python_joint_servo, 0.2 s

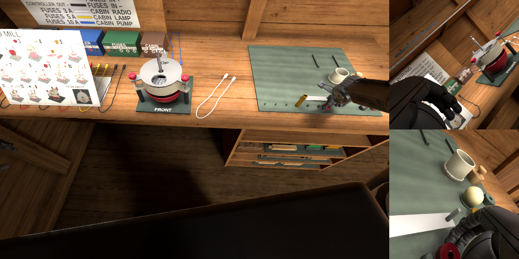R joints 75 63 -121 51 68 -33 81, 491 -659 845, 0 0 -100, 46 -89 0, 25, tips 13 18 105, 20 57 106, 5 56 106, -9 34 55, -18 33 50. L joints 90 122 -109 117 145 -33 -78, 341 440 1032, 37 -21 -91, -78 45 -42, 32, tips 13 -17 105, 20 -62 105, 5 -61 105, -8 -34 56, -18 -33 50. Torso joints 789. Base. Camera 118 -10 1442, 49 -7 -87, -15 -99 0
right.servo_j([1.307, 1.106, -2.120, 0.888, 1.180, -0.568, 1.409])
right.gripper.move(0.025)
right.move_thumb(0.013, 0.018, 0.105)
right.move_index(0.020, 0.057, 0.106)
right.move_middle(0.005, 0.056, 0.106)
right.move_ring(-0.009, 0.034, 0.055)
right.move_little(-0.018, 0.033, 0.050)
left.servo_j([1.574, 2.133, -1.901, 2.042, 2.538, -0.579, -1.353])
left.gripper.move(0.032)
left.move_thumb(0.013, -0.017, 0.105)
left.move_index(0.020, -0.062, 0.105)
left.move_middle(0.005, -0.061, 0.105)
left.move_ring(-0.008, -0.034, 0.056)
left.move_little(-0.018, -0.033, 0.050)
torso.move(0.789)
base.move(0.000, 0.000, 0.000)

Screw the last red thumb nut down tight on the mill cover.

right.gripper.move(0.010)
right.move_thumb(0.014, 0.026, 0.104)
right.move_index(0.020, 0.052, 0.105)
right.move_middle(0.005, 0.055, 0.105)
right.move_ring(-0.009, 0.034, 0.054)
right.move_little(-0.018, 0.033, 0.049)
left.move_thumb(0.013, -0.017, 0.104)
